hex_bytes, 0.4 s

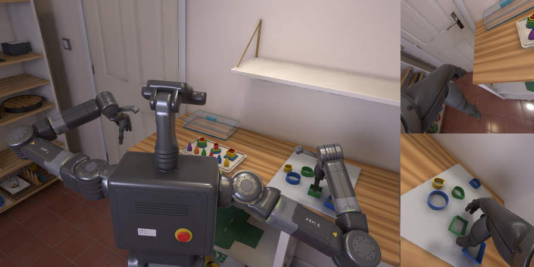R 479 694 875, 0 100 0, 51 0 86, 73, tips 15 2 124, 24 90 125, 6 91 125, -10 40 66, -22 39 59. L -319 621 1090, 0 100 0, -8 0 -100, 96, tips 15 12 123, 21 -106 124, 4 -106 125, -13 -107 122, -28 -104 102. Base. Camera 758, 1 49 87, 100 -2 0

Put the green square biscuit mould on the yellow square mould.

8057FD9568008008008CB7FE89A80180078380080076A801800800800800800800800800800800800800000800800800800800800800800800800800800800800800800800800
